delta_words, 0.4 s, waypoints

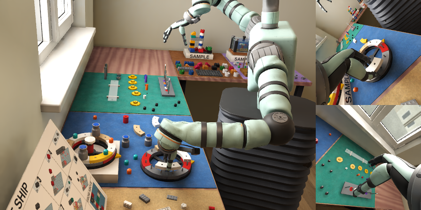R 111 372 1479, 0 100 0, -96 0 26, 81, tips 13 -10 103, 18 89 104, 3 90 105. L 84 620 854, -1 100 1, -2 1 -100, 21, tips 13 -22 105, 18 -56 105, 3 -56 106. Base. Camera 1428, 3 43 90, 100 -8 0

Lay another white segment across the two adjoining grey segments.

R right 0 tipaway 0 L down 8 cw 1 close 15t501483495i500510497m500507498 B500500500
